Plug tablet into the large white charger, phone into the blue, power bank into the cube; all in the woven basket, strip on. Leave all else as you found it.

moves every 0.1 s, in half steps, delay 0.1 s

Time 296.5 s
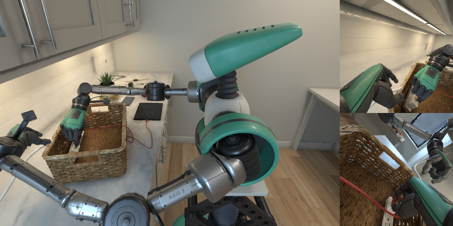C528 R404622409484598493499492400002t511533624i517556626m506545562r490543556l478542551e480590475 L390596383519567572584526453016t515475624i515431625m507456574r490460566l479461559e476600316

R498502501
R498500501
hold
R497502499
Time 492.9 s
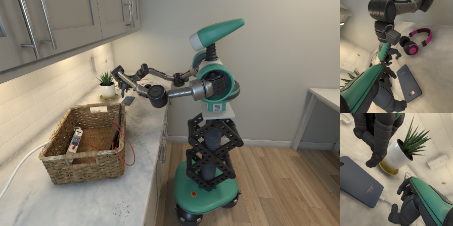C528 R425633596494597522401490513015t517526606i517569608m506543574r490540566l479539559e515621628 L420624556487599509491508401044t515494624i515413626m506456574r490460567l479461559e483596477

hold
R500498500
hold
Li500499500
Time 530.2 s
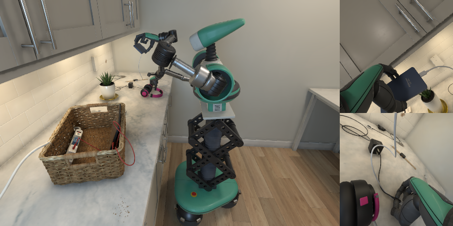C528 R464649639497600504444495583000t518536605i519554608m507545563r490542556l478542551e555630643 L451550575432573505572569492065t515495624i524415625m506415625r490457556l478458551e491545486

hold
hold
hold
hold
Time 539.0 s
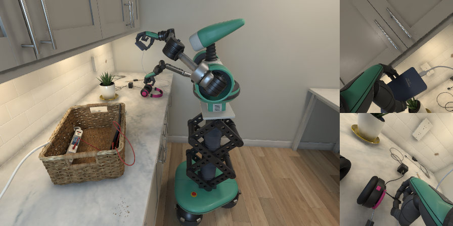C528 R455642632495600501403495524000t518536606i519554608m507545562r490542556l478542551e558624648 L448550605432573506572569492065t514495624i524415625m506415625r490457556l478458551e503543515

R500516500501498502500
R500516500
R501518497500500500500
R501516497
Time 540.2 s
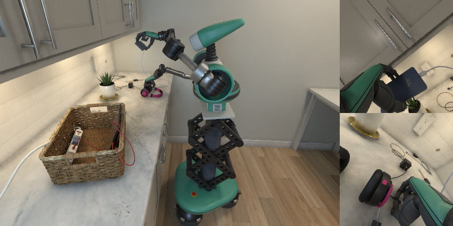C528 R456649634495600502406495535000t518536606i519554608m507545562r490542556l478542551e559627646 L448550605432573506572569492065t514495624i524415625m506415625r490457556l478458551e503543515

R506500517500530500500
R507502519500530500500
R507502519500530500500
R506500517500530500500
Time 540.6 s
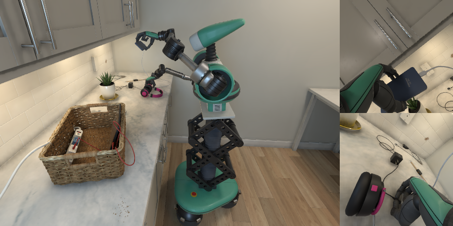C528 R457649638495600503416495554000t518536606i519554608m507545562r490542556l478542551e558629644 L448550605432573506572569492065t514495624i524415625m506415625r490457556l478458551e503543515

R505500520500530500500 L500498500
R506502522500532500500
R506502522500532500500
R507500521501530497500
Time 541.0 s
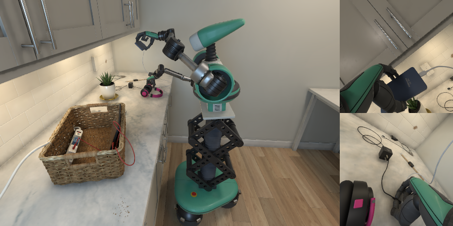C528 R458649642496600503431495572000t518536606i519554608m507545562r490542556l478542551e555631642 L448550605432573506572569492065t514495624i524415625m506415625r490457556l478458551e503543515

R507500525501530497500
R506502526500528500500
R506502517500518500500
hold
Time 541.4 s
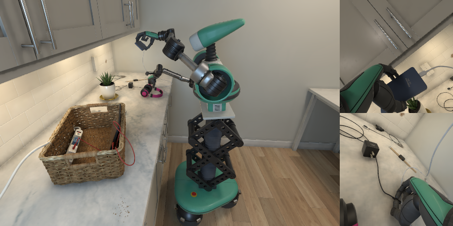C528 R459649647497600504447495585000t518536605i519554608m507545562r490542556l478542551e552631641 L448550605432573506572569492065t514495624i524415625m506415625r490457556l478458551e503543515

hold
hold
hold
R494500496
R490500492
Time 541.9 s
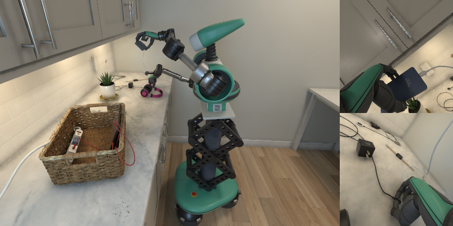C528 R459649647497600505448495585000t518536605i519554608m507545562r490542556l478542551e552631641 L448550605432573506572569492065t514495624i524415625m506415625r490457556l478458551e503543515

R489500490 Lt503472497i498514499m500512497
R490500492
Rt500506498i502493496r499501500
hold
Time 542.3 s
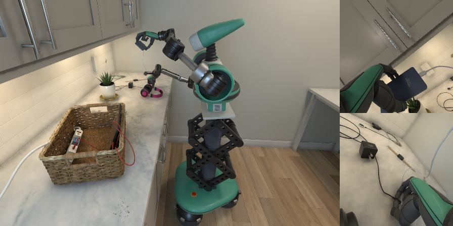C528 R457649646498600505448495585000t518536605i519554608m507545562r490542556l478542551e549632640 L448550605432573506572569492065t516495624i523415625m506415625r490457556l478458551e503543515

hold
hold
hold
Lt501472497m500511498
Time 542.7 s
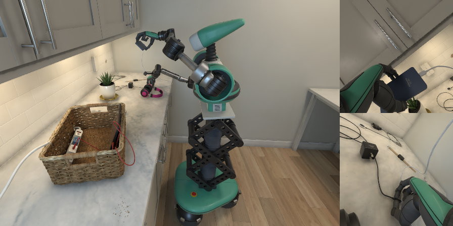C528 R457649646497600505448495585000t517536606i521553608m507545562r489543556l478542551e549632640 L448550605432573506572569492065t516495624i523415625m506415625r490457556l478458551e503543515

Rt501505498i499494497
Rt500502499i499498499
Rt500499500i501500500
Rt500499500i501501500
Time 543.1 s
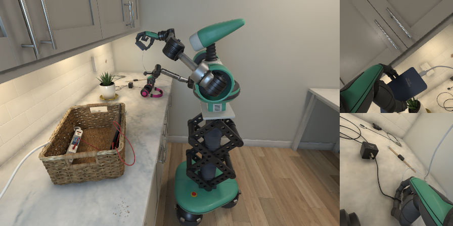C528 R457649646497600505448495585000t517535606i520553608m507545562r489543556l478542551e549632640 L448550605432573506572569492065t516495624i523415625m506415625r490457556l478458551e503543515

Rt500498500i501502500 Lt500472497
Rt500497500i500503500
Rt500495500i500505500m500500501
Rt500493502i499510500m500499505r500500503l500499501
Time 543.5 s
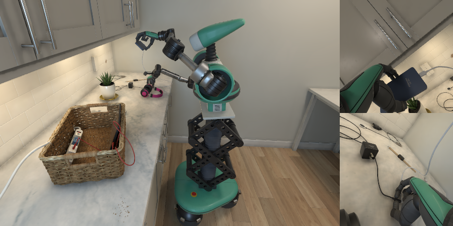C528 R457649646497600505448495585002t517533606i521555608m507545562r489543556l478542551e549632640 L448550605432573506572569492065t515495624i523415625m506415625r490457556l478458551e503543515

Rt500493501i497509500m500499506r500498506l500498505
Rt501494501i498504500m499500506r501496505l500499504
Rt501496501i498500500m499500506r500498505l501499506
Rm500500505r500501503
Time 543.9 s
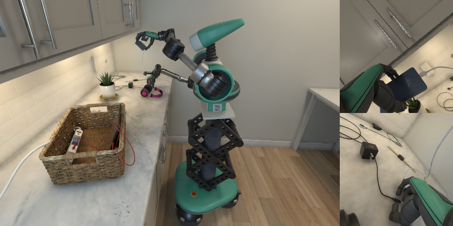C528 R457649646497600505448495585012t517527606i519565608m507544568r490541561l478540554e549631640 L448550605432573506572569492065t514495624i523415625m506415625r490457556l478458551e503543515

Rm500499504r500501503l501499504
Rt501499501r500500502l500500502
hold
Rr500499501l500500501
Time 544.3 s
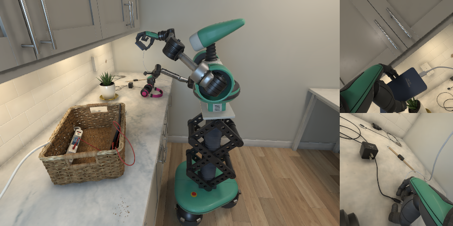C528 R457649646498600504448495585012t517526606i518564608m506543574r490541565l478539559e549631640 L448550605432573506572569492065t514495624i523415625m506415625r490457556l478458551e503543515

R499502498t501499501
R499500498t501500502r500500501
R502470499500498500500
R507434501500494500500e488478517
R520420504501484502500t500502499
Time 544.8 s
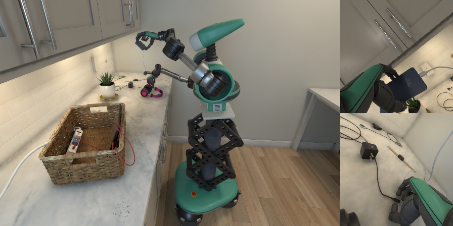C528 R457645646497600504447495585012t518527608i518564608m506543574r490540566l478539560e548630642 L448550605432573505572569492065t514495624i523415625m506415625r490457556l478458551e503543515

R531432505500472500500t499503499
R539448508500464500500t499503499
R540458510500462500500
R540462510500464500500
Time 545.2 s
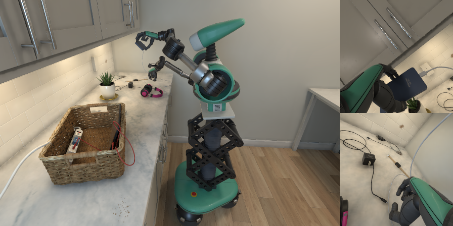C528 R464631647496600504431494572009t517529607i518564608m506543574r490540566l478539560e556626646 L448550605432573506572569492065t514495624i523415625m506415625r490457556l478458551e503543515

R540462510502464499500
R540462510502464499500t500501500
R540462510500464500500
R540462510500464500500
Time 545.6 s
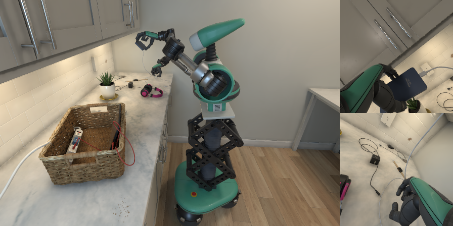C528 R471624650495600503416494554008t517530607i518564608m506543574r490540566l478539560e562627646 L448550605432573506572569492065t514495624i523415625m506415625r490457556l478458551e503543515

R540464510500464500500
R527476505499474498500
R512490501
hold
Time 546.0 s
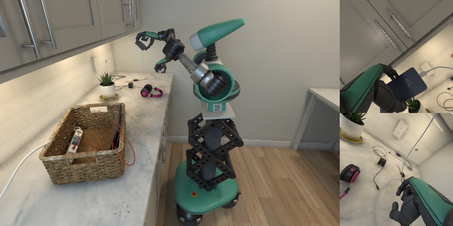C528 R478617651495600502405494532008t517531607i518564608m506543574r490540566l478539560e565628645 L448550605432573506572569492065t514495624i523415625m506415625r490457556l478458551e503543515

hold
hold
hold
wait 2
L500498496 B500498500
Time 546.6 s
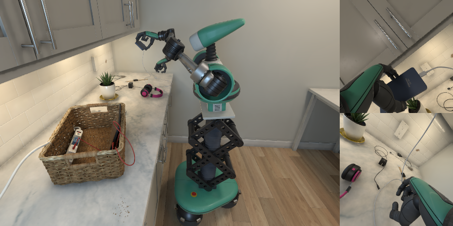C528 R478617651495600501405495532008t517531607i518564608m506543574r490540566l478539560e565627645 L448550605432573506572569492065t514495624i523415625m506415625r490457556l478458551e503543515

L500498491 B500497500
L499498489 B500495500
L499498489 B500494500
L500498485 B500492500
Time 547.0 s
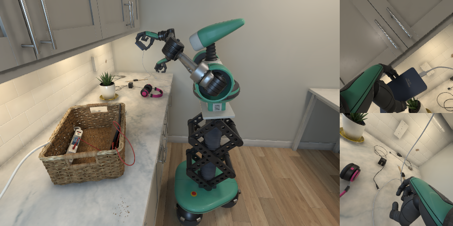C528 R479617653495600502405495532008t517531607i518564608m506543574r490540566l478539560e565627647 L448550605432573506572569492065t514495624i523415625m506415625r490457556l478458551e502543515

L499500483 B500491499
L499498478i500513499 B500490499
L498498477 B500489500
L499498474e494490477 B500488500
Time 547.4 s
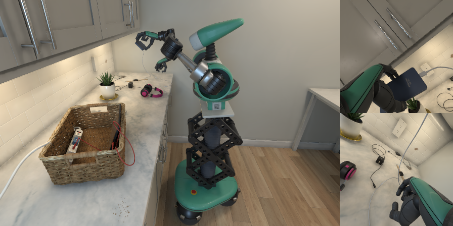C528 R479617658495600501405495532008t517531607i518564608m506543574r490540566l478539560e565627651 L448550605431573506572569492065t514495624i524415625m506415625r490457556l478458551e500542515

L498500472e493490475 B500487500
L499498470e492490473 B500486499
L498498468 B500485499
L499498470 B500485500
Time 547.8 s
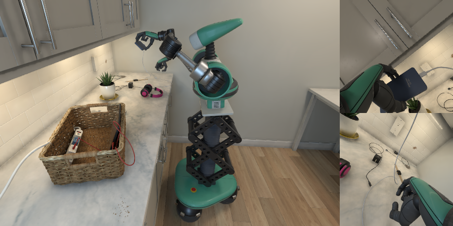C528 R480617664495600501405495532008t517531607i518564608m506543574r490540566l478539560e566627657 L448550604431573506572569492065t514495624i524415625m506415625r490457556l478458551e499540514

L498498468 B500484500
L497498464500498500500 B500483500
L497498464 B500483499
L499498465 B500483499
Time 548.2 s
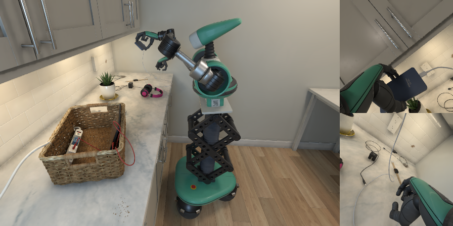C528 R480617671495600501405495532008t517531607i518564608m506543574r490540566l478539560e567627664 L448550604431572505572569493065t514495624i524415625m506415625r490457556l478458551e497540515

L499498465 B500483499
L498498463 B500483500
L497498464e497494466 B500483500
L497498464 B500483500
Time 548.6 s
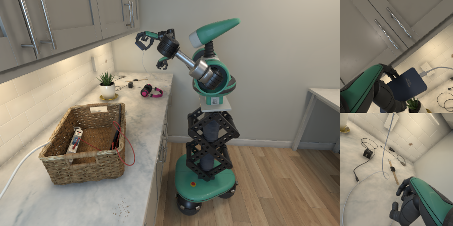C528 R481617677495600501406495532008t517531607i518564608m506543574r490540566l478539560e567627669 L448550604431572506572569493065t514495624i524415625m506415625r490457556l478458551e496540515

L497498466 B500484499
L498500468t503473498m500512499 B500484499
L498498468 B500485499
L499498470 B500486500
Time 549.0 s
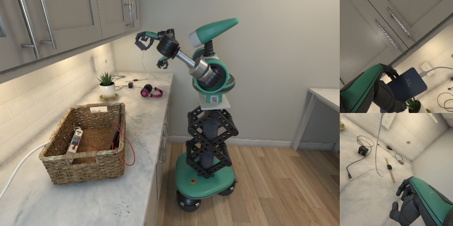C528 R481617684495600501406495533008t517531607i518564608m506543574r490540566l478539560e568627676 L448550604431572506572569493065t514495624i524415625m506415625r490457556l478458551e496540514

L500498471499498498500 B500487500
L498498472 B500487500
L499498474 B500488500
L499498478 B500489500
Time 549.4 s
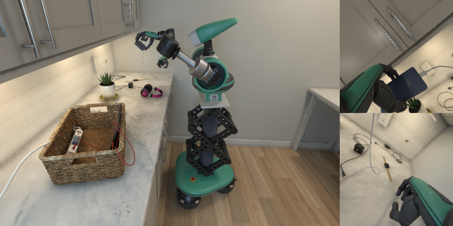C528 R482617690495600501406495533008t517531607i518564608m506543574r490540566l478539560e568627682 L448550604432573505573568493065t515495624i524415625m506415625r490457556l478458551e496540515

L500498480e504496480 B500491499
L501498482 B500492499
L500498485 B500494500
L499498487 B499495500
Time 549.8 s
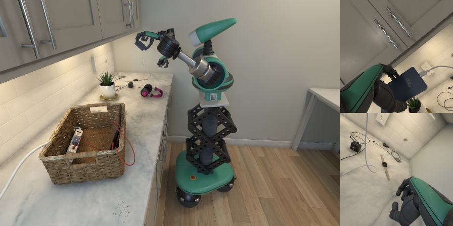C528 R482617694495600501406495533008t517531607i518564608m506543574r490540566l478539560e569627687 L448550604432573505573568493065t515495624i524415625m506415625r490457556l478458551e496540515

L500498491 B499496500
L502498495
hold
hold
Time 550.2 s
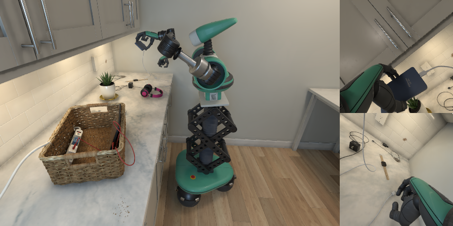C528 R483617695495600501406495533008t517531607i518564608m506543574r490540566l478539560e569627688 L448550604432573505573568493065t515495624i524415625m506415625r490457556l478458551e497540515

hold
L501498497
hold
hold
hold
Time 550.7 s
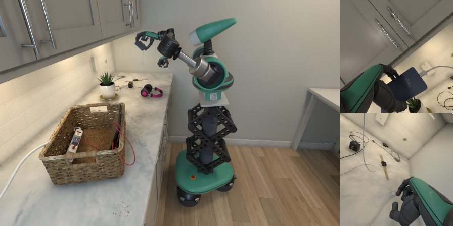C528 R483617695495600502406495533008t517531607i518564608m506543574r490540566l478539560e569627688 L448550604432573505573568493065t515495624i524415625m506415625r490457556l478458551e496540514

hold
R489510510500484500500t500495500i499504500
R478520519500468500500
R474524525500462500500
R476522524500462500500
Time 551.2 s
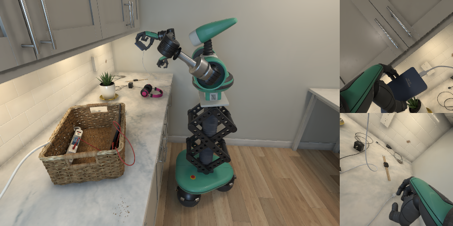C528 R480620698495600501402495518013t517527607i517567608m506543574r490540566l478539560e569627688 L448550604432573505573568493065t515495624i524415625m506415625r490457556l478458551e496540514

R475522523501462502500
R473522523501462502500
R473524523501462502500
R475524523500462500500
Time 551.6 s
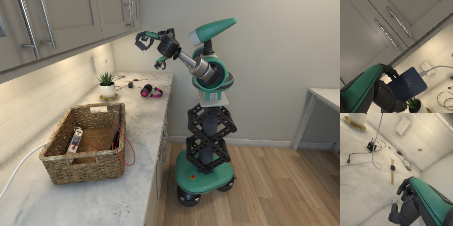C528 R474625703495600499401495490014t517526607i517568608m506543574r490540566l478539560e566625690 L448550604432573505573568493065t515495624i524415625m506415625r490457556l478458551e496540514

R475524523500464500500
R474522525501464502500
R474522525501462502500
R475522523501462502500
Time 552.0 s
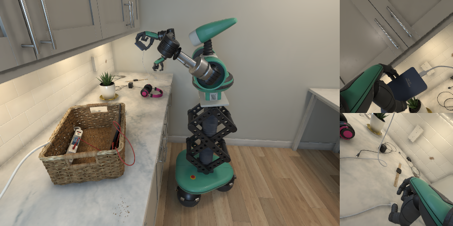C528 R469631708495600498407495464014t517526607i517568608m506543574r490540566l478539560e560620693 L448550604432573505573568493065t515495624i524415625m506415625r490457556l478458551e496540515

R475524523501462502500
R473524523500462500500
R473524523500462500500
R475522523501466502500
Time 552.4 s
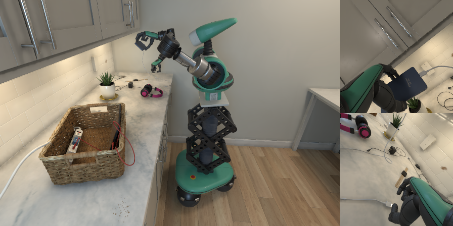C528 R464636712496600496419495442014t517526607i517568608m506543574r490540566l478539560e553615695 L448550604432573505573568493065t515495624i524415625m506415625r490457556l478458551e496540515

R486514513501478502500
hold
hold
hold
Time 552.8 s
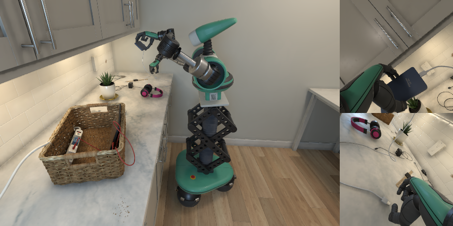C528 R460639715496600496430494429014t517526607i517568608m506543574r490540566l478539560e545611695 L448550604432573505573568493065t515495624i524415625m506415625r490457556l478458551e496540515

hold
R501532502502504499500
R503558503
R503552503500504500500
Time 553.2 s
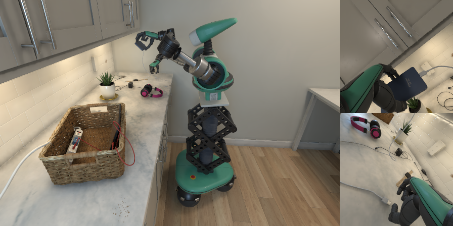C528 R461643715497600497429495430014t517526607i517568608m506543574r490540566l478539560e546614694 L448550604432573505573568493065t515495624i524415625m506415625r490457556l478458551e496540514

R503526501
R502514499
R499510498
R499508498
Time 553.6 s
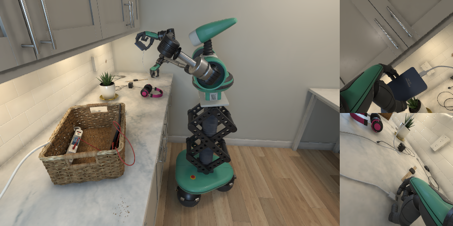C528 R461649715496600496428495431014t517526606i517568608m506543574r490540566l478539560e547615694 L448550604432573505573568493065t515495624i524415625m506415625r490457556l478458551e496540515

hold
hold
hold
R500502500t501505501i501495500
R500500500
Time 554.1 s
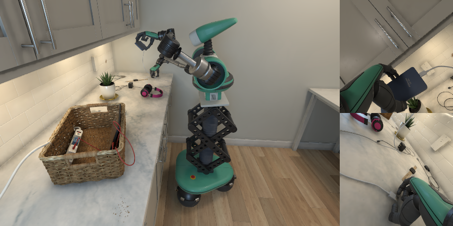C528 R461649715496600497428495431014t517526606i517567608m506543574r490540566l478539560e547615694 L448550604432573505573568493065t515495624i524415625m506415625r490457556l478458551e496540515

Ri500495500
Rt500502500i500495500
Ri501495500
Rt500502500i501495500
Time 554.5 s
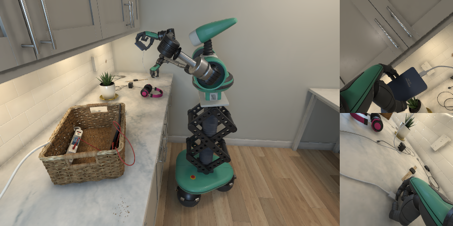C528 R461649715496600497428495431006t518531606i518560608m506543574r490540566l478539560e547615694 L448550604432573505573568493065t515495624i524415625m506415625r490457556l478458551e496540514

Rt500503500i501495500
Rt500504500i500495500
Rt500504500i500495500
Rt500500499i500498498
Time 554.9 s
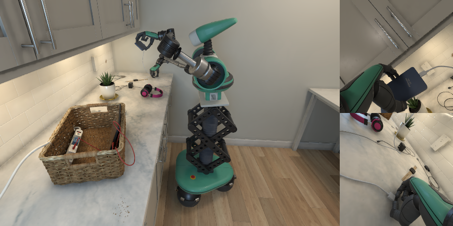C528 R461649715496600497428495431001t518533607i518556609m506543574r490540566l478539560e547615694 L448550604432573505573568493065t515495624i524415625m506415625r490457556l478458551e496540515

Rt501503498i501497497m500500498r500500498l501500498
Ri501496496m500500497r500500497
Rt501505498i501495498m500500497l501500497
Rt500504498m500500497r500500497l501500497
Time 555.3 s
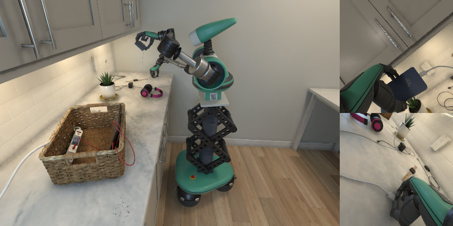C528 R461649715496600496428495431001t518534606i519557608m506543571r490540564l479539558e547615694 L448550604432573505573568493065t515495624i524415625m506415625r490457556l478458551e496540515

Rm500500497r500500497
Rm500500497r500500497l500500498
Rm500500497r500500497l500500498
R500498500
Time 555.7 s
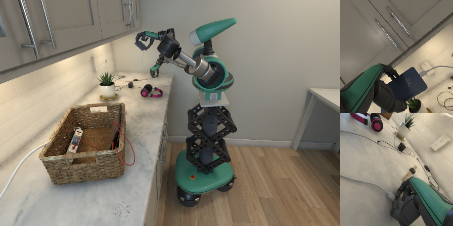C528 R461649715496600496428495431001t518534606i519556608m506543568r490540560l479539555e547615694 L448550604432573505573568493065t515495624i524415625m506415625r490457556l478458551e496540515

R500494500m500500497r500501497l500501498
R500486500
R502476499
R502470499t500503499m500501499r500501499l500501499
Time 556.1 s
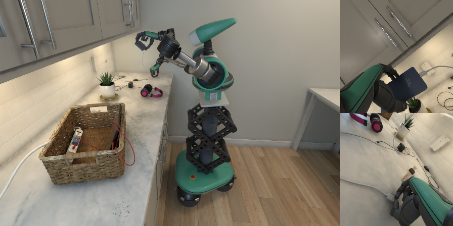C528 R461646715496600497428495431000t518535605i519554607m506543565r490541558l479540553e547614694 L448550604432573505573568493065t515495624i524415625m506415625r490457556l478458551e496540515

R502466499
R500466500
R500478500
hold
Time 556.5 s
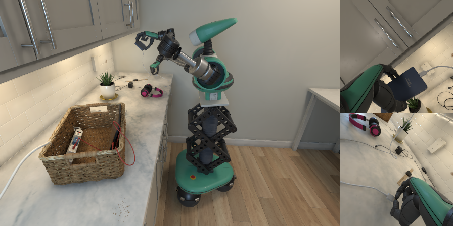C528 R461640715496600497428495431000t518535606i519554608m506544564r490542557l478541552e547612695 L448550604432573505573568493065t515495624i524415625m506415625r490457556l478458551e496540515

Rt500504499i500496499m500500501r499501501l500500501
hold
R502496499i501496498m500500502r500500501
R502486499i501495497m500500503r500500502l501499501
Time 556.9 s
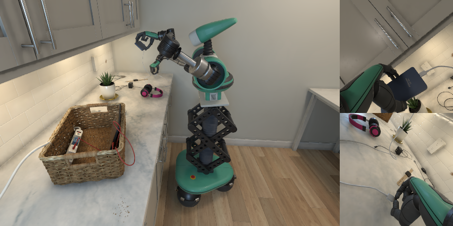C528 R461640715496600496428495431000t517535606i519554608m506544565r490542558l478541553e547612695 L448550604432573505573568493065t515495624i524415625m506415625r490457556l478458551e496540515

R502478499r500499502l501499502
R500484500m500500502
R500494500m500500502r500499501
Rt501504498r500500501l500500501
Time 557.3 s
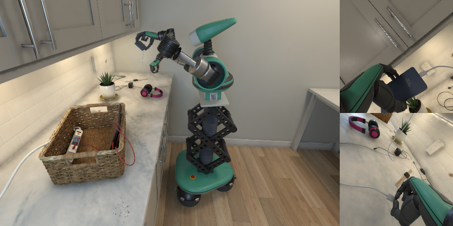C528 R461637715496600497428495431000t517535606i519554608m506544568r490541560l479540555e546611695 L448550604432573505573568493065t515495624i524415625m506415625r490457556l478458551e496540515

hold
R502494499500502500500
R504462494500512500500 L504494498
R507426490500522500500 L505488497501500502500
R510408489500528500500 L506486495
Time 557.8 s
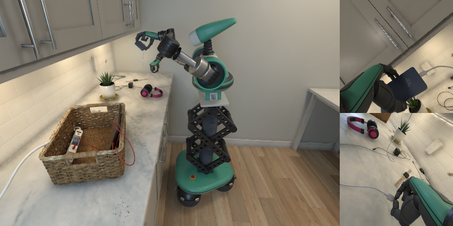C528 R461632715496600497424495435000t517535606i519554608m506544569r490541561l478540555e548610697 L448549604432573505573568493065t515495624i524415625m506415625r490457556l478458551e497540514

R510406489499530503500 L506486495499500503500
R510408489501532506500 L505486496499500503500
R509410491501534511500 L505486497502500504500
R507416492500532515500 L505488497
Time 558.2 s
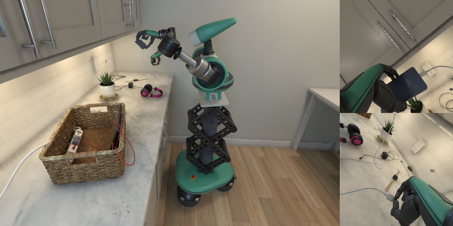C528 R463615713493600498413493451000t517535606i519554608m506544569r490541561l478540555e551608698 L449547603431572505571570492065t515495624i524415625m506415625r490457556l478458551e497539514

R508420494501532517500 L505488497501500502500
R508424494504530518500 L505486496499500503500
R508428494505530520500 L505486496
R506430495503530521500 L505486497501500502500
